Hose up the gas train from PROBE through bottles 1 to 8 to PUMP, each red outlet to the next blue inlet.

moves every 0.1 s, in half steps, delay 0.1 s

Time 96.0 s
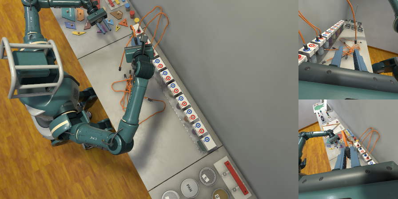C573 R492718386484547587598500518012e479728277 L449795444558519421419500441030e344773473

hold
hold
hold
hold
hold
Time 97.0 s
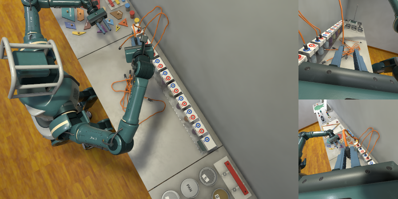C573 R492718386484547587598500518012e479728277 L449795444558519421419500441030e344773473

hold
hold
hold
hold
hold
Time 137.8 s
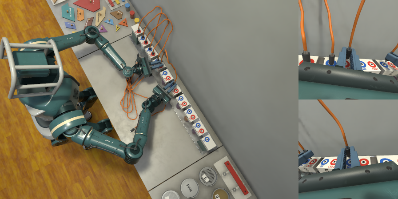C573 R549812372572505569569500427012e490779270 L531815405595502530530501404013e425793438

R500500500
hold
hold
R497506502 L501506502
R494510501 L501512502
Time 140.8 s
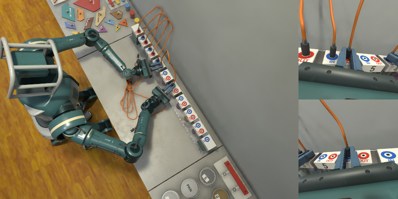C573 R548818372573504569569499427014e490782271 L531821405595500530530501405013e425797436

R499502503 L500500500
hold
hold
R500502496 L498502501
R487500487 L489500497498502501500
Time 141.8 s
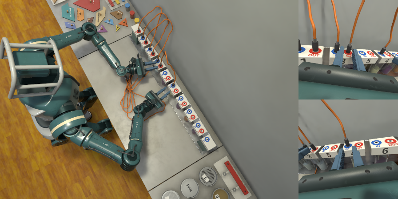C573 R535819360577518561562501422022e485777260 L519818404598506519519501402024e418793448

R447520443472522531500e489464478 L443484511502526508500
R454522446471522534500 L449480512503526510500
R458522450472518538500 L451480516503528510500
R459522452471516541500 L452480522503530510500
R458520453472512543500 L453476526506530510500
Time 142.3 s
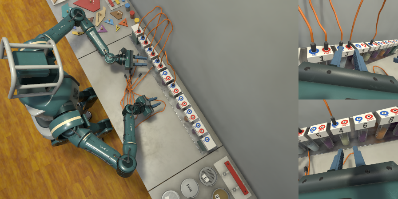C573 R521825344571561534547496412027e482768255 L503813409598516491490504401031e401782464

R457518451473508544500 L451474527506532510500
R455516445476502545500 L445472533506534510500
R453514445476494545500 L442468540509536511500
R449512442476486545500 L436464545509538511500
R447508439477480544500 L430462551509536511500
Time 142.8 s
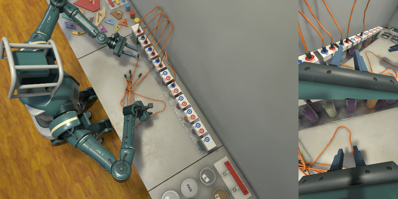C573 R509829330541589520552495415027e477764248 L488805418590526464461508408031e377768474

R443508436478476541500 L423458558508534509500
R440510436476472538500 L417454564506530510500
R442514442477476532500 L410452571506526513500
R446522449481482526500 L406450573504524514500
R453532461485492518500 L407452575504522514500e424516490
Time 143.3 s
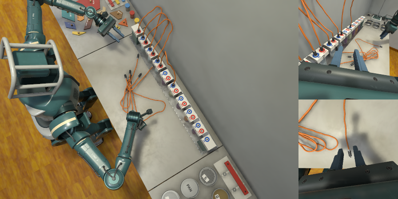C573 R492834313505600504571499429027e470767240 L461790438572537441435506424031e350759474

R464538471488500512500 L413456573505522516500e444524492
R477538481492504507500 L425462566508524516500e471508494
R485536490498504504500 L438466556507524515500e493492497
R493528497 L458474542507520512500
R499518498 L474484527505516509500
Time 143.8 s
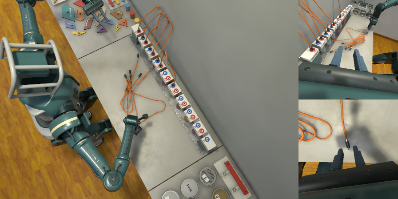C573 R487842310500600500569500428027e469769239 L444781452555548431421501438031e342761472

R500510500 L489492513503508505500
hold
hold
hold
R498522501500502500500
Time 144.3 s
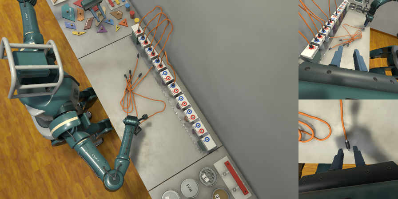C573 R487844310501600500569500428027e469769240 L443780454551550430419500441031e343760472

R497546502
R498548504
R499540503
R500530500e509512506
R500522500e507510503
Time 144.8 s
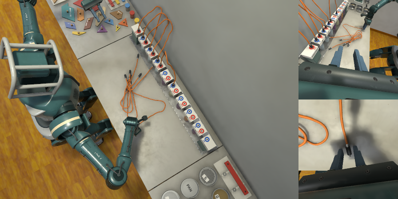C573 R486855310500600500568500427027e472771243 L443780454551550430419500441031e343760472

R498514501e505504504
Re502500503
R500502500
hold
R500502500500500500472
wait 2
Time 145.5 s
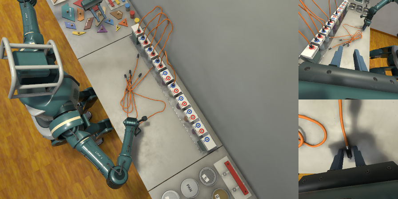C573 R486856310500600500569500427021e473772243 L443780454551550430419500441031e343760472

hold
hold
hold
hold
hold
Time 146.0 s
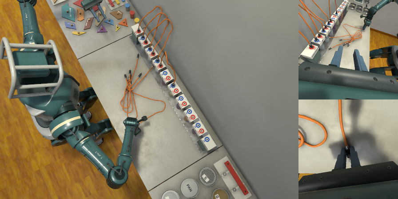C573 R486856310500600500569500427012e473772243 L443780454551550430419500441031e343760472

R505480497498496501500
R510456497498490501500 L500500500
R515428502503484498500
R523404512510482494500
R533390524521484485500
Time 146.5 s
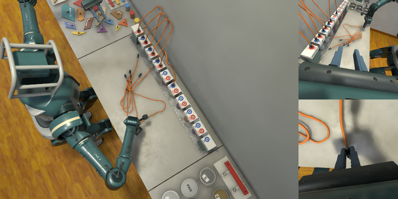C573 R489844311501600502575500434012e469770239 L443780454551550430419500441031e343760472

R540386539534486475500
R543390551544490469500
R543396560551492465500
R545404566557494459500
R541408571560494457500
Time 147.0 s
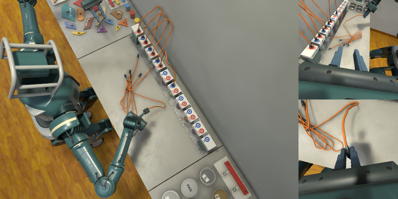C573 R500814324526588540582502443012e458772231 L443780454551550430419500441031e343760472

R537412576560492457500
R531418579559492458500
R525424581556490461500
R517428579552486466500
R508440568543484474500
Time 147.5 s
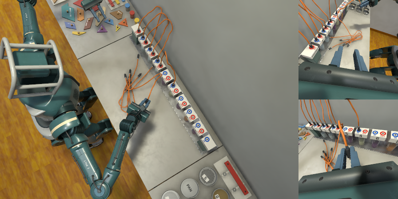C573 R508791345547539579586499450012e459772232 L443780454551550430419500441031e343760472

R501456556531486481500
R498466543522488487500
R497472534517488490500e523492519
R495476531515488493500e522492517
R494474532513490494500
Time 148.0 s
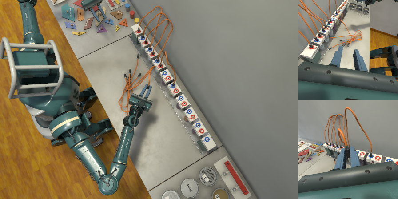C573 R508779359538510592592497462012e466769237 L443780454551550430419500441031e343760472

R493472535513490494500
R490468538514486496500
R484454551514478496500
R475442564514472496500
R471440564509472499500
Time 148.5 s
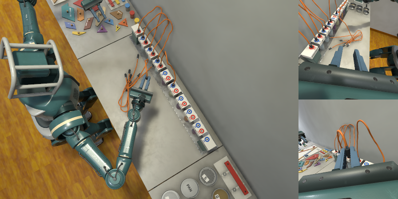C573 R504768372522497598598497478012e475772246 L443780454551550430419500441031e343760472

R471444557502474503500
R472452547496476505500
R474458539493478504500
R477460532489482504500
R479460527483484503500
